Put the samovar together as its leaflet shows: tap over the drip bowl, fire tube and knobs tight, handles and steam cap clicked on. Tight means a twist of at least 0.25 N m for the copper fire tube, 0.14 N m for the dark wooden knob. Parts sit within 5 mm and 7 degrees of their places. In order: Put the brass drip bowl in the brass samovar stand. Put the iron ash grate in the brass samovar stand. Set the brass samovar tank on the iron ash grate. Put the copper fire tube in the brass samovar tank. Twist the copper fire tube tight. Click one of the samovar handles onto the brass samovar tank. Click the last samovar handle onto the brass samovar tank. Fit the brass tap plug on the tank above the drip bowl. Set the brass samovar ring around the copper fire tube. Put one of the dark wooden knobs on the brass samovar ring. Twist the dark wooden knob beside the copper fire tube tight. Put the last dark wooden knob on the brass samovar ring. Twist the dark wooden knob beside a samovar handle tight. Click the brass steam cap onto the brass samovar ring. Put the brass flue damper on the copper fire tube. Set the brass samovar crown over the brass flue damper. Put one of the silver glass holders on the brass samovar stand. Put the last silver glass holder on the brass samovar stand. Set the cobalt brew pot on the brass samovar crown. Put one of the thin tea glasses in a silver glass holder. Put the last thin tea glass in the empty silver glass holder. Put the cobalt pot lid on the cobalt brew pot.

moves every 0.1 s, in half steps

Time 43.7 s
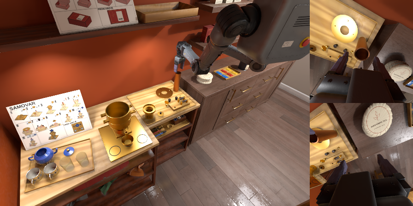C542 R612663552500600500596500528094e679624494 L558681561499600500570501572076e576622472

L502500500
hold
hold
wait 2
L502502500
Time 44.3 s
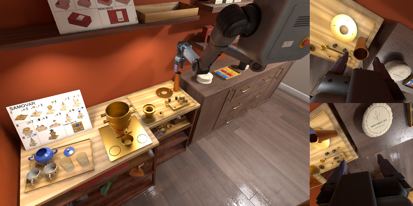C542 R612663551500600500596500528094e679624494 L559681561500600500570500572076e576622472

L504502501
hold
hold
hold
L496518499
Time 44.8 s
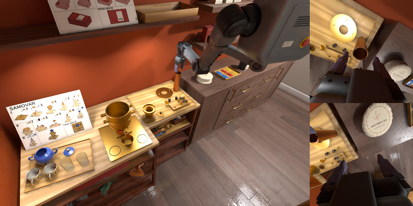C542 R612663551500600500596500528094e679624494 L559681561500600500570500571076e576622472

L496538499
L497552497500500498500
L499556498
L500546498
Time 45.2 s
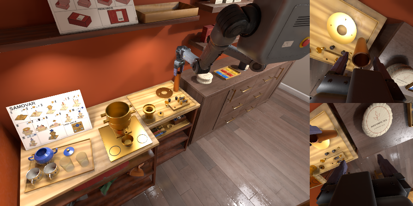C542 R612663551500600500596500528094e679624494 L558691561501600500570500572076e576621473

L502530500
hold
L500504500
hold
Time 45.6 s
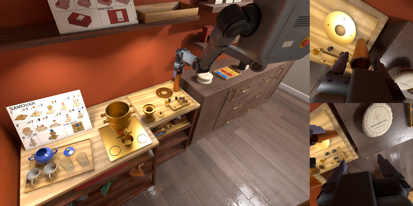C542 R612663552500600500596500528094e679624494 L559695561500600500570499571076e577621474

hold
L500498500500500500466
hold
hold
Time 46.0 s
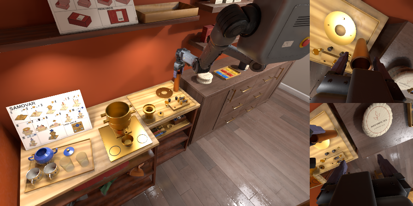C542 R612663552500600500596500528094e679624494 L559695561501600500570499571071e577621474

hold
hold
hold
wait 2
R500496500 L500496500
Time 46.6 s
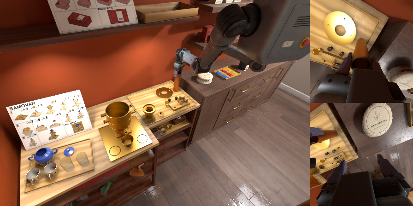C542 R612663551500600500596500528094e679624494 L559695561501600500570499571054e577621474

R500484500e500484500 L500484500e498484500
R500468500e500466500 L500466502e498466500
R500454502e500458500 L497452503e500458500
R500450502e500458502 L498446501e500460498
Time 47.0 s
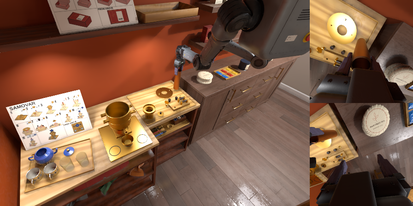C542 R612655552500600500596500528094e679618494 L558687561501600500570499572054e576615474

R500454500e500458502 L500450500e500460498
R500458500e500458500 L500456500e500460498
R500460500e500460500 L500458500e500460500
R500464500e500460500 L500460500e500460500
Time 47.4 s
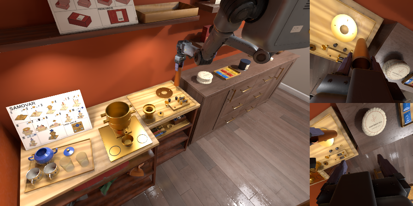C542 R612645551500600500596500528094e679609494 L559678561501600500570499572054e576606473

R500474500e501460496 L500470502e499458504
hold
L500498500
hold
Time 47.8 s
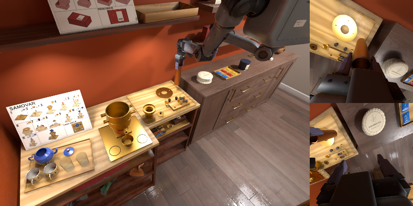C542 R612643551500600500596500528094e679604494 L559676560501600500570499572054e576600474

hold
hold
L480490489500494500500
L459480473502488500500
